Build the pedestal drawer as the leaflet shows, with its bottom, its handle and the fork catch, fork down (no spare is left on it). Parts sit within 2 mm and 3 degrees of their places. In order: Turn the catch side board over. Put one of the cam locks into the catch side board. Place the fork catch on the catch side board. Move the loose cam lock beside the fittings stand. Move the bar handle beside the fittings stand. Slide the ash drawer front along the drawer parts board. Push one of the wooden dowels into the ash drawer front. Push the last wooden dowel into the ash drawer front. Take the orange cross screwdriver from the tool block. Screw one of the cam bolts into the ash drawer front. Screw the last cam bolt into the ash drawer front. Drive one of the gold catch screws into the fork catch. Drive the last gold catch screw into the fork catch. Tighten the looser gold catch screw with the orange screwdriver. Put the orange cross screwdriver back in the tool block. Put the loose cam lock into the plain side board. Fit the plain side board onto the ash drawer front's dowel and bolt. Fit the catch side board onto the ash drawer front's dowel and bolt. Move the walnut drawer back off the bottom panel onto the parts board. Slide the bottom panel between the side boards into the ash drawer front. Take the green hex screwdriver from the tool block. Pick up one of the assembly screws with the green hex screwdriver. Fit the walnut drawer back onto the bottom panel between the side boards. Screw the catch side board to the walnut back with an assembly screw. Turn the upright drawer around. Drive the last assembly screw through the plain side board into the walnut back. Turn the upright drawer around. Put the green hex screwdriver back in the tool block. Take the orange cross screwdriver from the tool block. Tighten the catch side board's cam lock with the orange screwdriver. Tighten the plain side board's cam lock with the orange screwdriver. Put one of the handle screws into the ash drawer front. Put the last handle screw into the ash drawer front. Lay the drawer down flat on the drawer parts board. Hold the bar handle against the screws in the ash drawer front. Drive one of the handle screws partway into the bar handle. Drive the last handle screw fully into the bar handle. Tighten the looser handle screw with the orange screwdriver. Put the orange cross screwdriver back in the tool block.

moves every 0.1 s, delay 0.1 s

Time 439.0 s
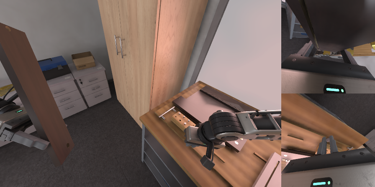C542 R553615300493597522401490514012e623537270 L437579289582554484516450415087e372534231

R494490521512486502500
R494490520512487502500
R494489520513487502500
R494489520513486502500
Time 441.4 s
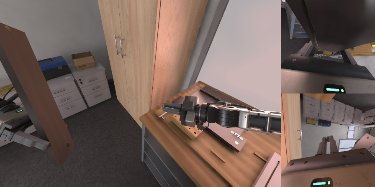C542 R526590328417532546464532413012e625545263 L437579289582555484516450415087e372534231

R482495488512486502500
R482495487512486503500
R481495486512486502500
R481495486512486502500
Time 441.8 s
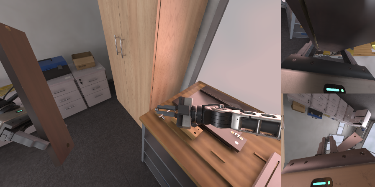C542 R517588322408522532481548414012e622550265 L437579289582555484516450415087e372534231

R482495486512486502500
R483496487512487502500
R482495487512487502500
R482495486512486502500
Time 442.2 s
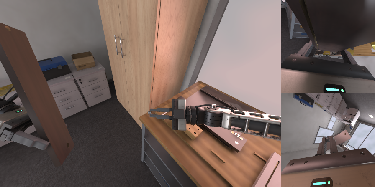C542 R510586317403516518495561421012e620553268 L437579289582555484516450415087e372534231

R483496486512486502500e490511510
R484496486512487502500e489512509
R485497487511488501500e490510509
R488497490509490501500e491508508
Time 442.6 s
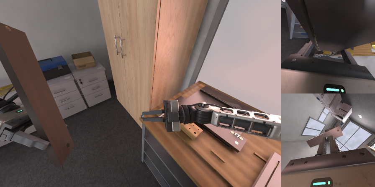C542 R503584311401511500508575434012e615558273 L437579289582555484516450415087e372534231

R492498494505494501500e494506505
R497499497502497501500e497504502
R499499499501499500500
R500500500
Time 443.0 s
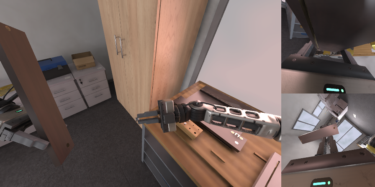C542 R499583307401510490514580442012e613560275 L437579289582555484516450415087e372534231

hold
hold
hold
B500500498
B500500493
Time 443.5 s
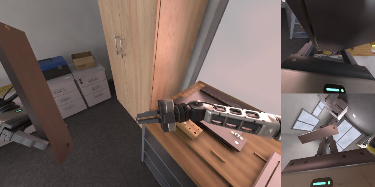C542 R499583307401510490514581443012e613560276 L437579289582555484516450415087e372534231

B500500486
B500500479
B500500472
R501500500 B500500465
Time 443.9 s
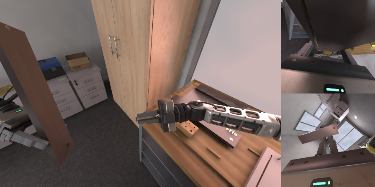C542 R499583307401510490514581443012e612560277 L437579289582554484516450415087e372534229

B500500458
L501499501 B500500452
B500500446
B500500441
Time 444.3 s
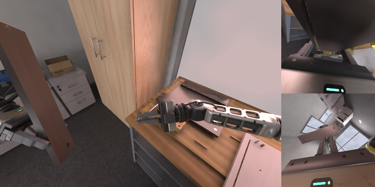C542 R499583307401510490514581443012e612560278 L438579290582554484516450415087e372534228

B500500436
B500500432
B500500428
B500500425
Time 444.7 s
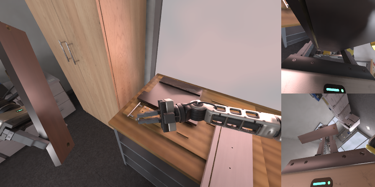C542 R499583307401510490514581443012e611560278 L438579290582554484516450415087e372534227

B500500422
R501500500 B500500420
B500500418
B500500418
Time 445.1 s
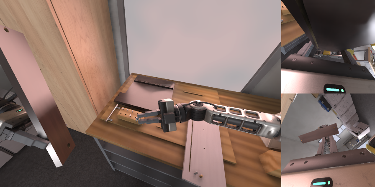C542 R499583308401510490514581443012e611560279 L438579290582554484516450415087e372534227

B500500418
B500500418
B500500419
B500500421
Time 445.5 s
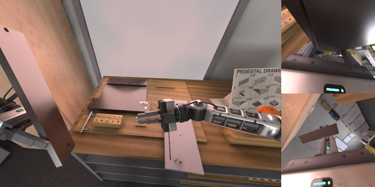C542 R499583308401510490514581443012e611560279 L438579290582554484516450415087e372534227

B500500424
B500500427
B500500430
B500500434
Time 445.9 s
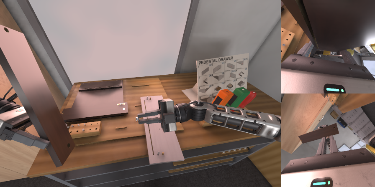C542 R499583308401510490514581443012e611560278 L438579290582554484516450415087e372534227

B500500439
B500500445
B500500450
R499499499 B500500456
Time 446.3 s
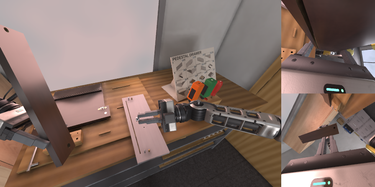C542 R499583308401510490514581443012e613560275 L438579290582555484516450415087e372534231

B500500463
B500500470
L499499499 B500500476
B500500483
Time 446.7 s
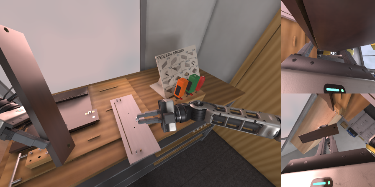C542 R499583307401510490514581443012e612560276 L438579289582555484516450415087e372534230

R499500500 B500500491
hold
hold
hold
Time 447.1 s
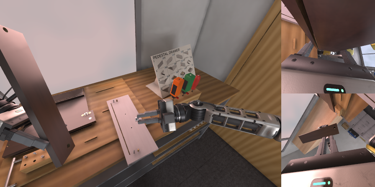C542 R499583307401510490514581443012e613560276 L438579289582555484516450415087e372534231

hold
R500506500498500500500 L506500503
R500514500495501500500 L514501506501501500500
R497521500493501500500 L526502511501503500500
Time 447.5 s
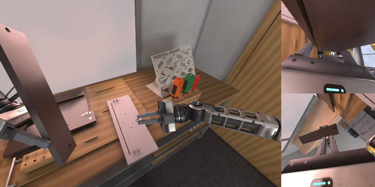C542 R499586307401510490514579440012e612562275 L440579291582554483516450415087e372534233

R494523500492501499500 L535503515501504500500
R488517499 L540504518500504500500
R485510498497500500500 L542504519500504500500
R487505498 L543504519501504500500e516505542
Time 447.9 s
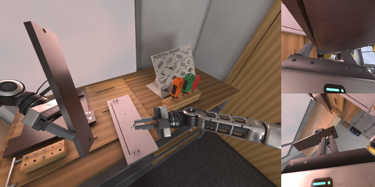C542 R495593307401510490514574434012e609566276 L455581297581554478511450414087e375536245

R491502499 L543504519502504500500e519504541
L542504519501503500500e522503540
R499500500 L538504517501503500500
L528502513501502500500
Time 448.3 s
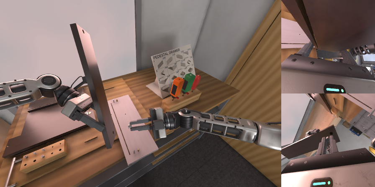C542 R491594307401510490514573433012e606568278 L476583306579555472505450414087e386539267

L517501508501501500500
L508500504
L502499501501500500500
hold
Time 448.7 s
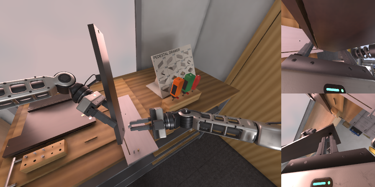C542 R491594307401510490514573433012e606568278 L481584308579555472504450414087e389540272

L499499500
hold
R498501499502500499500
R495503498505499499500
R492504496507498499500
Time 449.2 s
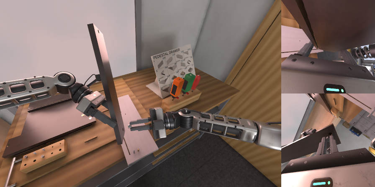C542 R491594307401511490515574435012e605568278 L480584308579555472504450413087e389540272

R491505496507498498500e494506501
R492504497506499498500e495505501
R495503498e497502502
R497501499
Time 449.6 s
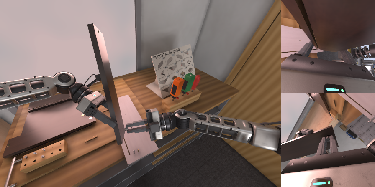C542 R488596305402514489518579442012e604570279 L480584308579555472504450413087e389540272

R498499500
R498500499
hold
R499501500
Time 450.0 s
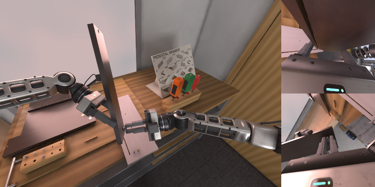C542 R486596305402514489518580442012e603570280 L480584308579555472504450413087e389540272

R499500501
R499499500
R499499499
R499501499
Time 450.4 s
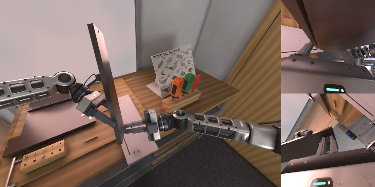C542 R486596305402514489518580442012e603570280 L480584308579555472504450413087e389540272

hold
R498501499
R498500500
R498500500
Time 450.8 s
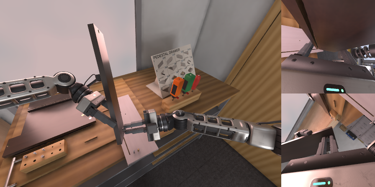C542 R486596305402514489518580442012e602570280 L480584308578555472504450414087e389539272

R498500499
R497500499
hold
hold
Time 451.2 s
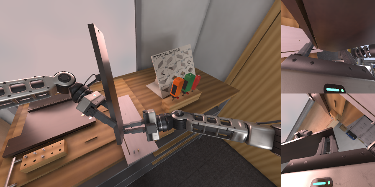C542 R485596305402514489517580442012e602570280 L480584308578555471504450414087e389540272

R499500499
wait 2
R500500499500500500510
R500500499500500500508
hold
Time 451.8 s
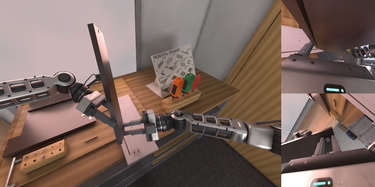C542 R484596305402514489517580442022e601571280 L480584308579555472504450414087e389540272

hold
hold
R502500501
R504499501
R506499500
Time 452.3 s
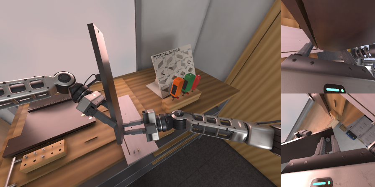C542 R485596305402514489518580442020e602571280 L480584308579555472504450413087e389540272

R506499500
R506499501
R505499501
hold
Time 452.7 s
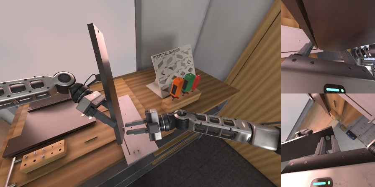C542 R488596305402514489518580442020e603570279 L480584308579555472504450413087e389540271

hold
R500500500500500500480
hold
hold
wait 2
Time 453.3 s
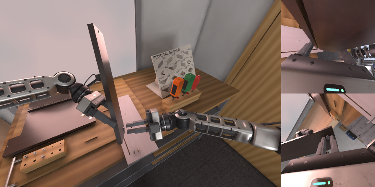C542 R488596305402514489517580442000e604570279 L480584308579555472504450413087e389540272

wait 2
R498500499
R497500499
R495501499
R494501499
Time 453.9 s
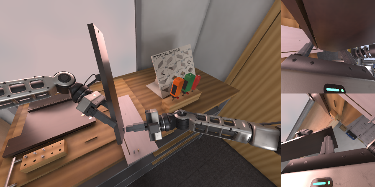C542 R487596305402514489518580442000e603570279 L480584308579555472504450413087e389540272

R494501499
R494500500
R495500500
R496500500
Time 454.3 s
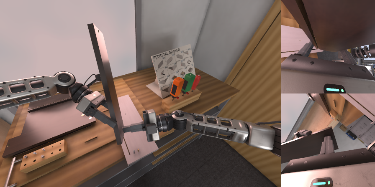C542 R485596305402514489518580442000e602571280 L480584308578555472504450413087e389539272

hold
R498500500
hold
hold
R506499500 L501499503501498499500
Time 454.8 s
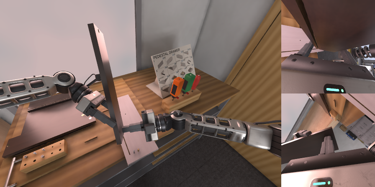C542 R484597305402514489518580442000e601571280 L480584308578556472504450413087e389539272

R514497501 L501500507501494500500
R521495503497501501500 L499501512502489503500
R522492504494503501500 L497501516502486505500
R515490503490505501500 L496500520502484505500e496490496
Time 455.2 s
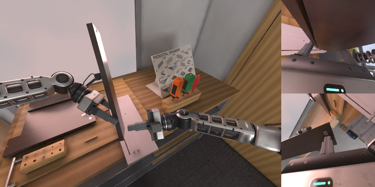C542 R490595306401513490516578439000e605570278 L480584312579558482516452414087e388539271

R507488503486506502500 L496501521503484505500e497489497
R502488503484507503500 L496502521503484505500e498487499
R500488504483507502540 L496502520503483506500e499486500
R500487503483507502540 L495501521502483506500
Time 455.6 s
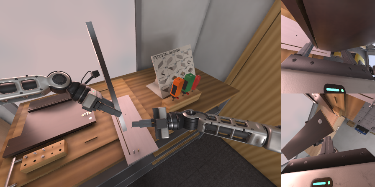C542 R493589307400508498506561421000e609566275 L478585322575565506544457421087e387533269

R500486503484507503540 L495500521503483505500
R501488503484508503513 L495501520503483505500
R501488504484508502500 L495501519502483506500
R501488503484507502500 L494501520502483506500
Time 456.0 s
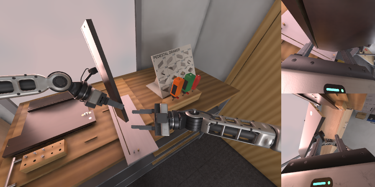C542 R494584309400506507496542409044e611566273 L476586330568570524563462432087e387528270

R500488503483507503500 L494500520502483506500e513472510
R500488503483507503500 L494500519502483505500e515476511
R501488503484507502500 L494500519502483505500e513485510
R501488503484507502500 L493501520502483506500
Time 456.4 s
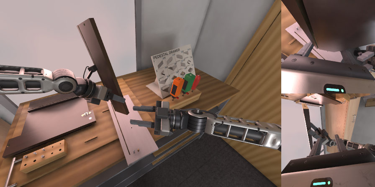C542 R494578310402505518483514402044e613563273 L474587340551574543583470453087e394517275

R501489503484508502500 L493500520503483506500
R501489503484508502500 L493500520503483505500
R500488503484507503500 L493500519502483505500
R501490504484507503500 L493500519502483506500
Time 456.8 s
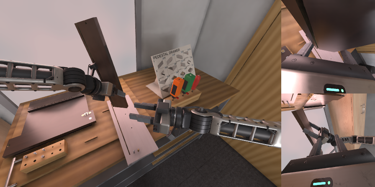C542 R494574312404508527472489405044e614561273 L471588348532576556594479475087e398518280

R502491505484507502500 L493499519503483506500e517499513
R502494507484507502500 L493500517502483505500
R501497509484507502500 L493499517502483505500
R502499511484507502500 L493500517502483506500
